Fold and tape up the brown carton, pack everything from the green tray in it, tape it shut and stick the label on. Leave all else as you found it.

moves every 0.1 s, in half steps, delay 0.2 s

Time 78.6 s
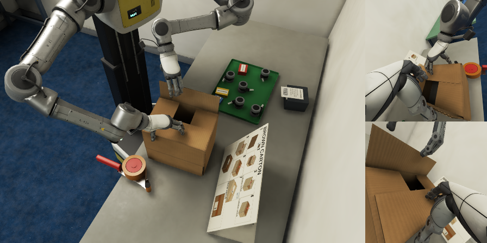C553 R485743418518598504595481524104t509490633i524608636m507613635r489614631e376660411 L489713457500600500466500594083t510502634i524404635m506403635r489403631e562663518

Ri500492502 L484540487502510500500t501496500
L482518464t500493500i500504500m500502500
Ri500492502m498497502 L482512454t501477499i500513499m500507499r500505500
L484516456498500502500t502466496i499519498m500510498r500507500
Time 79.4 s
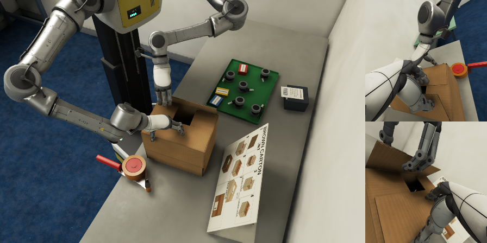C553 R484742418519598504595481523101t509490633i523604637m505611636r489614631e376660411 L479724449500600501485499599050t513482634i524419635m506413634r489410631e556668514

Ri502498500 L490550478
Ri502499500m499500500 L493552484t500498500
R496516501i502501499m499500500 L497556493t500498500
Ri502502499 L500552500t500497500
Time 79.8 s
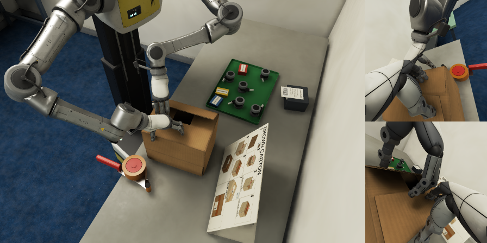C553 R485742418519598504595481523102t509490633i524604637m507612636r489614631e376660411 L477732442500600501485499599074t511496634i525406635m506406635r489406631e551671511

R496514501499500508500i502503499 L502534502
Ri502504499 Lt501496501
Ri502505499 Lt501495501
Ri502505499m500497501
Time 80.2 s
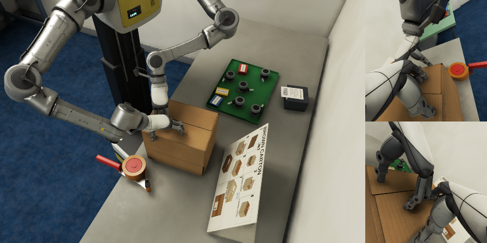C553 R484743418518598504595481523104t509490633i525606637m506614635r489614631e376660411 L476739441500600499485501599073t511495633i525407635m506406635r489406631e548677512

R497508495t500501500i501503499r500499500 Lt501494500m501500501
R485476481498494510500t501504501i499497500m500492501r500495500 Lt501493500
R466444461496486513500t501507501i499494500m500489501r500492500
R438446448491478517500t501509500i499493499m500489499r500490500 Lt501493500
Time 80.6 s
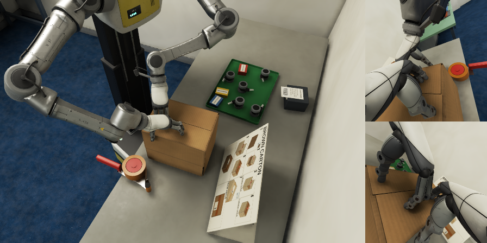C553 R484743418518598504596482523104t509490633i526610636m506615635r489614631e376659411 L476739441500600499485501599073t511495634i525407635m506406635r489406631e548677512

R415470442490472519500t502510500i500495498m500490499r500490500 Lt501492501
R404492438490468521500t502510500i500494499m500490500r500490500 L503518507t501492501m500500502
R401508441490464523500t502510500i500493500m500490500r500490500 Lt501491501
R403530454488462522500t502510500i500491500m500495500r500494500
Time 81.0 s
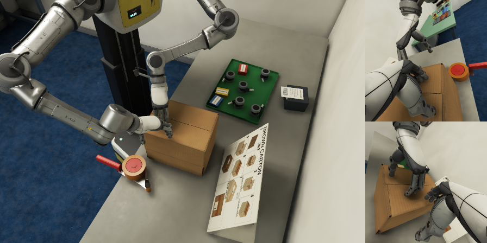C553 R471734408507600500592493538083t510501634i525601635m506600635r489602631e371649412 L476739440500600499485501599073t511494634i525406635m507405635r489406631e548677512

R405550473488462522500t501504500i500495500m500495500r500495500 Lm500502501
R409566500487462524500t501503500i500495500m500496500r500495500 Lt501491500
R414576523487462524500t500504500m500498500
R420578538487462524500t501516499i500491500m500496500
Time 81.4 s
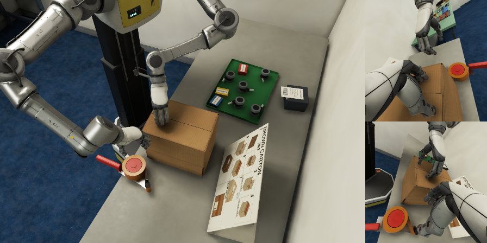C553 R450740398493599492578510562063t512512634i525591635m506591635r489592631e368646413 L476739441500600499485501599072t511493634i525406635m507405635r489406631e548677512

R425580545488462522500t500501500i500498500m500499500
R428584550488464520500 Lt502490500m500503502
R434586549490468519500
R443590544493476517500 Lm500504502
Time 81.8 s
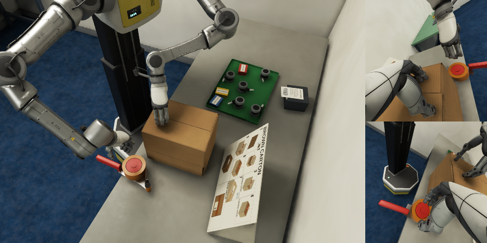C553 R431757404481596479554528579048t514521634i525585635m506587635r489588631e368649413 L476739441500600499485501599072t511493634i525406635m507405635r489406631e548677512

R452590538494482513500
R473556524t500499500 Lm500505501
R492516509500496502500
hold
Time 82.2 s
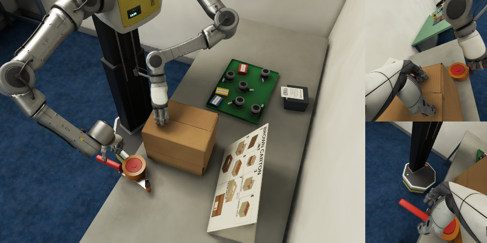C553 R418777413475591468534539586056t513515634i525587635m506588635r489588631e370659413 L476739441500600499485501599071t512492634i525406635m507405636r489406631e548677512

R502498500500500500500 Lt502490500m500505501
R500504502
R491530502 Lm500506501
R485558503
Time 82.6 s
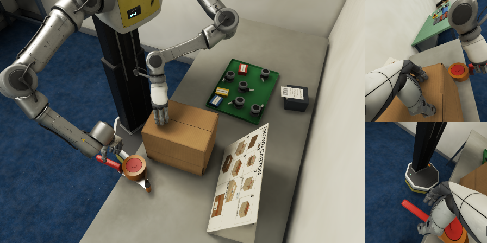C553 R417779414475591467532540586057t513514634i525587635m506588635r489588631e371660413 L476739440500600499485501599071t512492634i525406635m507405636r489406631e548677512

R486574499
R489574494 Lm500507500
R490568488
R487560483
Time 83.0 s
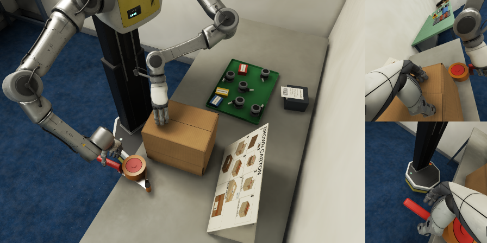C553 R414790414474591468532539586057t513514634i525587635m506588635r489588631e372668415 L476739440500600499485501599070t512492634i525406635m507405636r489406631e548677512

R487548483
R488538488
R492530490 Lm500507501
R493524493
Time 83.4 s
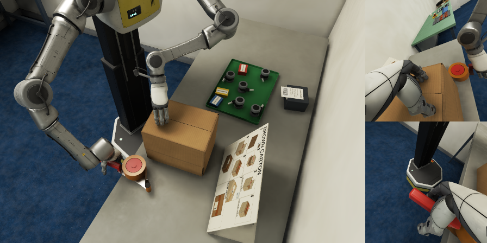C553 R412804410474591468532539586057t513514634i525587635m506588635r489588631e375679417 L476739440500600499485501599071t512492634i525406635m507405635r489406631e548677512

R499514496 Lm499508501
hold
Lt502490500
hold
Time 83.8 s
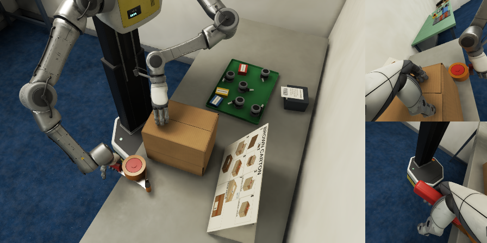C553 R410810408475591468532539586057t513514634i525587635m506588635r489588631e376684419 L476739440500600499485501599071t512492634i525406635m507405635r489406631e548677512

R500498502 Lm500508500
hold
R502498500
R502498498 Lt502489500m500508500
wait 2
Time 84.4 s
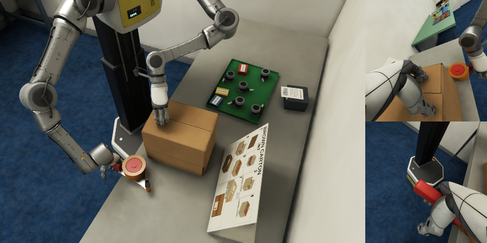C553 R410810408475591467532540586057t513514634i525587635m506588635r489588631e376684419 L476739440500600499485501599070t512492634i525406635m507406635r489406631e548677512

hold
Rt497484500i501488501m501488501r500488501 Lm500507501
Rt497484501i504491502m501490502r499488501
Rt498485500i501482497m500483495r498483496 Lt502489500i499501500m500506501
Rt498488499i498482496m498483494r498483495
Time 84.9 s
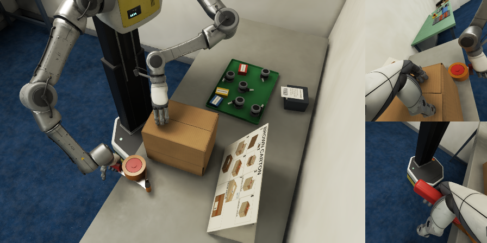C553 R410810408475591467532540586060t511505635i525581636m507581636r489581632e376684419 L476739440500600499485501599069t512492634i525406635m507407635r489406631e548677512

Ri496483495m498483493r499483494
Ri497483493m499484492r501484493
Ri498484492m500485491r502485492 Lm499505501
Ri498485491m501486490r502486491
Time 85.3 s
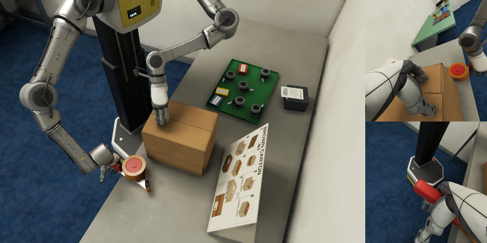C553 R410810408475591467532540586053t509491633i524559632m505560629r487560626e376684419 L476739440500600499485501599069t512492634i524406635m507407635r489406631e548677512

Ri498486490m501487489r502487490 Li501501500
Ri498490491m501488488r502488489 Li501500500m500504501
Ri499494493m500489487r501489488 Lt502489500
Ri500497494m500490487r501490488
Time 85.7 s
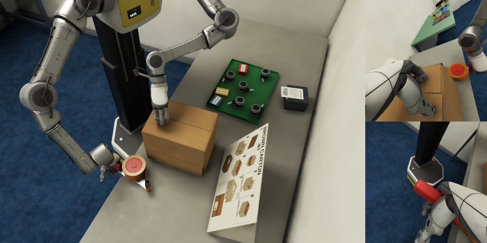C553 R410810408475591467532540586034t509490633i521539619m506541615r489541613e376684419 L476739441500600499485501599069t512492634i525407635m506407635r489406631e548677512

Ri500500496m499499494r499498493
Ri500498495m500496490r501494488 Lm500503501
Ri500498494m500497491r501494488
Ri500497494m501497490r501495488
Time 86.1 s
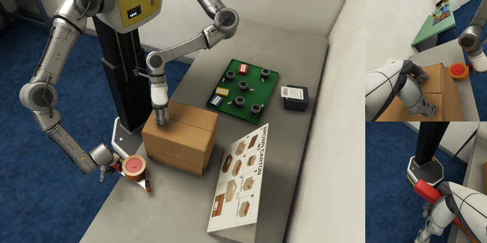C553 R410810408475591467532540586028t509490633i521535611m505533602r490531600e376684419 L476739441500600499485501599069t512492634i525407635m507407635r489406631e548677512

Ri500498494m500500493r501499492
Ri500499494m500501494r500501494
Ri500500495m500502495r500501495 L503518505m499502501
Ri500500495m500502495r500502495
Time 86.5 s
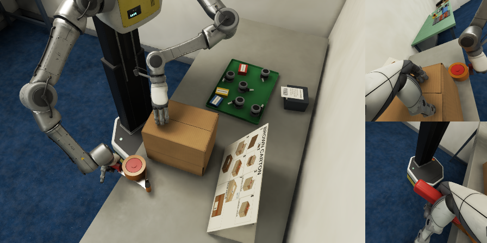C553 R410810408475591467532540586025t509490633i521532603m506530589r491526585e376684419 L476739441500600499485501599069t512492634i525407635m507407635r489406631e548677512

Ri500500495m500502495r500502495
Ri500500495m500502495r500502495
Ri500500494m500503495r499502495
Ri500501495m500503496r499503496
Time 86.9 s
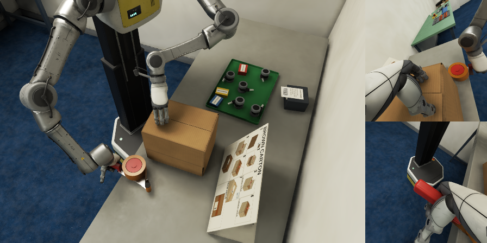C553 R410810408475591467532540586026t509490633i521532596m506532582r491528578e376684419 L476739441500600499485501599069t512491634i525406635m506407635r489406631e548677512

Ri500501495m500503496r500503496
Ri500502496m500503496r500503496
Ri500501495m500503496r500503496 Lt502490501m500502502
Ri500501495m500503496r499503496
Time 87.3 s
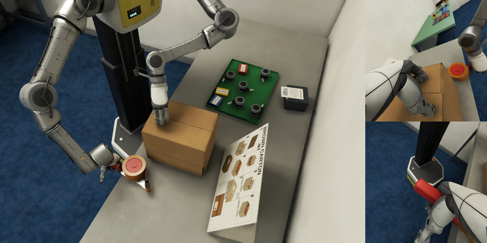C553 R410810408475591467532540586028t509490633i521533590m506536577r490532573e376684419 L476739441500600499485501599069t512491634i525406635m506407635r489406631e548677512

Ri500501494m500503496r499503496
Ri500501495m500504496r499503496 Lm500501501
Ri500502495r500503496
Ri500502495r500504496 Lt501492500
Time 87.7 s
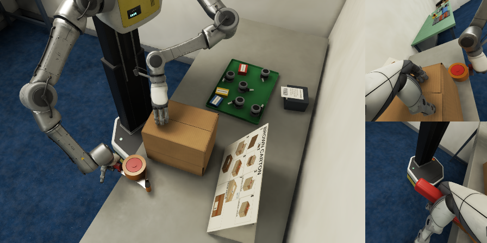C553 R410810408475591467532540586031t509490633i521535582m506538574r490535568e376684419 L476739441500600499485501599068t512491635i525406635m507406636r489406631e548677512

Ri500502496m500504496
Ri500503496 Lt501492499
hold
Lt501493499
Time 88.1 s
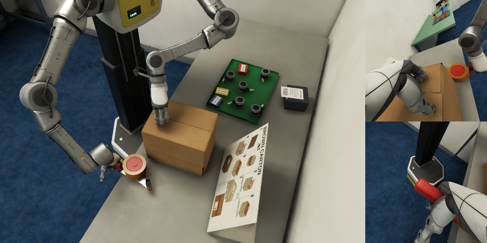C553 R410810408475591467532540586033t509490633i521537577m506539574r490536568e376683419 L476739441500600499485501599068t512491635i525406635m507406636r489406631e548677512

Ri501503496r500503496
R500500500502502500500m500503495 Lt501493500m499502501
Ri502502495r500503495
Rt500498500i501502495m501503495
Rt501509501i501502495m501503495r499503495
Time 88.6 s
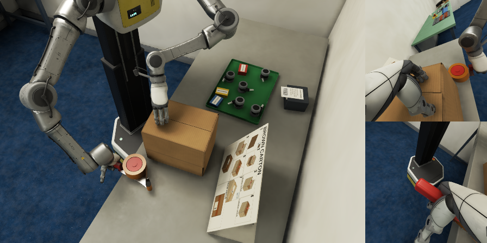C553 R410809408475591467532540586034t509490633i522541574m506540573r490537567e376683419 L476739441500600499485501599069t512491633i525406635m507406635r489406631e548677512

Rt503517502i500502494r499503494 Lt501493501
Rt504528504i499502494m500503495 Lt501494501
Rt506536503
Rt506539498i498502494m499503495r500503495
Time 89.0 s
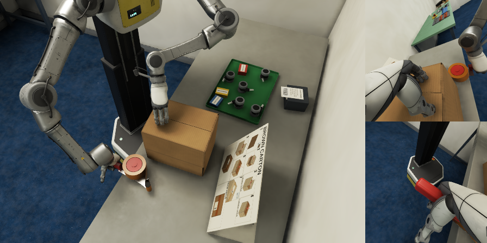C553 R410810408475591467532540586026t510498634i522541573m506540573r490537567e376684419 L476739441500600499485501599069t512491634i525406635m506406635r489406631e548677512

Rt508544489i499503495
Rt509543483m499503496r500503496
Rt508539478i500502495m499504496 Lm499501501
Rt508535474i501502495m500504497r499504497 Lt501495500
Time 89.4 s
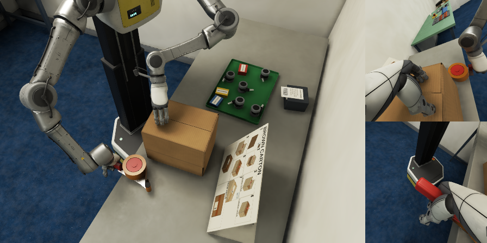C553 R410810408475591467532540586000t517541635i521541573m506540572r490536566e376684419 L476739440500600499485501599069t512491634i525406635m506406635r489406631e548677512

Rt508531472i501502494
Rt507529473i501501493
Rt507527475i501501492m501503496
R500498502
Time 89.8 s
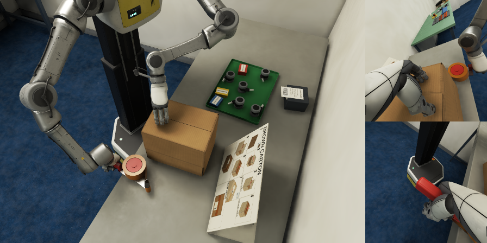C553 R410810408475591467532540586000t522565619i522543572m506541572r490537567e376683419 L476739441500600499485501599069t512491634i525406635m506406635r489406631e548677512

R500484502 Lt501496500
R502468502e496472489 Lm500501501
R502452500
R504442501
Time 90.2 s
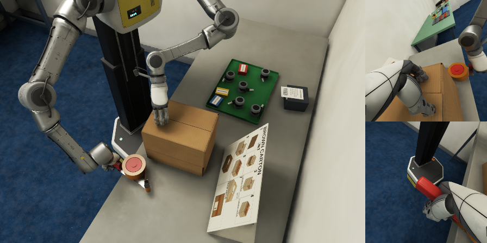C553 R410808408474591467532540586000t523567617i522543572m507541572r490538568e376682419 L476739440500600499485501599069t512492634i525407635m506407635r489406631e548677512

R502432502
R499436504 Li499499500m500500501
R502458502
hold
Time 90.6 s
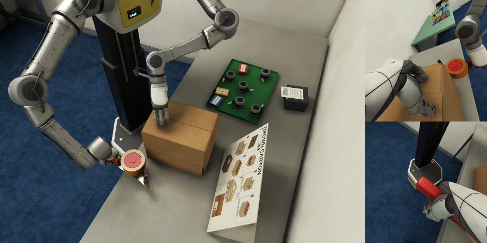C553 R410795408473591467532540586000t523567617i522543572m507541572r490538568e373672416 L476739440500600499485501599069t512492634i525407635m507407635r489406631e548677512

R502496502 Lm499500502
hold
Lt501496501
hold
R508472501505502497500
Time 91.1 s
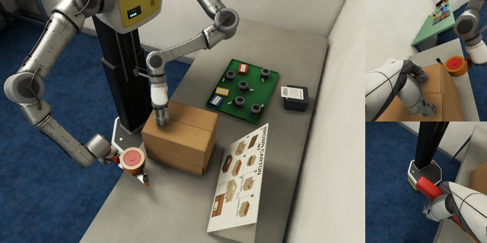C553 R410792408473591468532540586000t523567617i522543572m507541572r490538568e372668415 L476739440500600499485501599069t512492634i524406635m506407635r489406631e548677512

R522426500512508500500 Lm500499501
R539394497518514503500 Lt501497500
R549390497524514504500
R558394496526516505500
